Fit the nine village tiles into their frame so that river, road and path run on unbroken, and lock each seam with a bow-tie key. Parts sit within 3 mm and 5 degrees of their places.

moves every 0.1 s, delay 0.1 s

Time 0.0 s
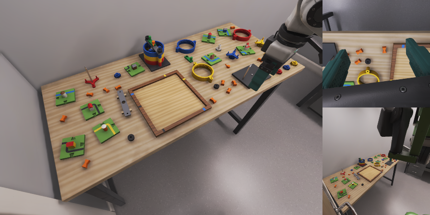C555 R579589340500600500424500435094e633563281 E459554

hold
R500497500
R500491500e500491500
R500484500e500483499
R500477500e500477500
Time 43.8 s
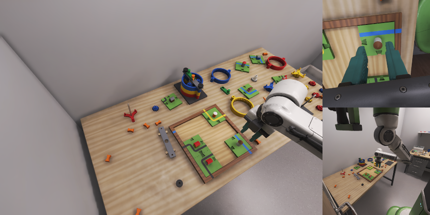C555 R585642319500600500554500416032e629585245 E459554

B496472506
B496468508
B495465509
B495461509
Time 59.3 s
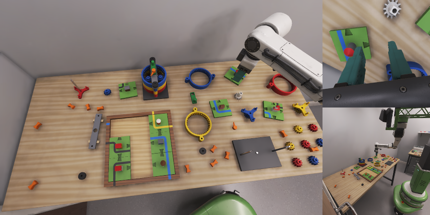C566 R586644356500600499440499420040e618581277 E470565

R512507520501504499500
R505505509
R501502503
R500500500500500500500
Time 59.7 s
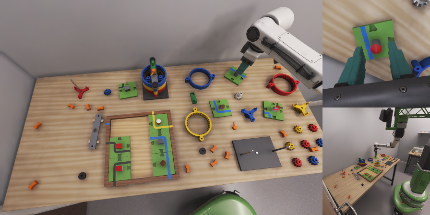C566 R592647366500600500434500425040e614579283 E470565

hold
hold
R497507503500499500500
R494515505500498500500
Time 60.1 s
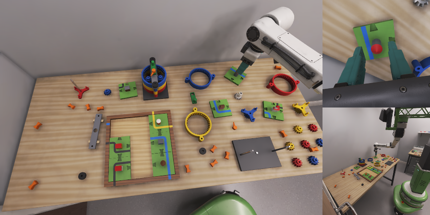C566 R592647366500600500434500425040e614579284 E470565

R495523503
R499527501
R500522500
R500513500501500500477
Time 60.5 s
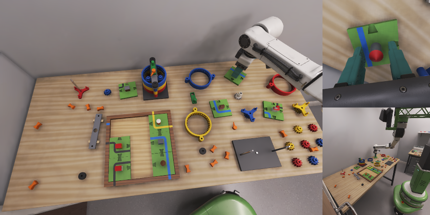C566 R590657367500600499435500424040e611581286 E470565

R500505500
hold
hold
hold
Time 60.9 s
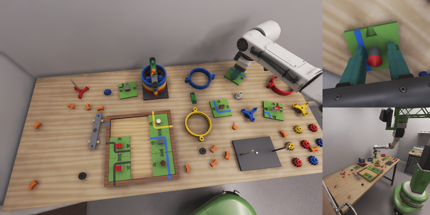C566 R590659367500600500435500424032e610582286 E470565

hold
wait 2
R500499500500500500495
R500491500
R500480499
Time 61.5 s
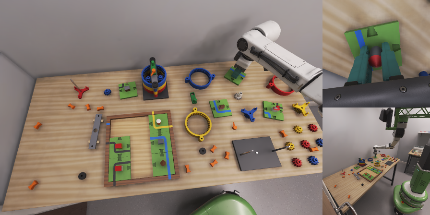C566 R590659367500600500435500424021e610582286 E470565

R498470497500499500500
R493466494500498500500
R482470485500496500500
R471477476499494500500
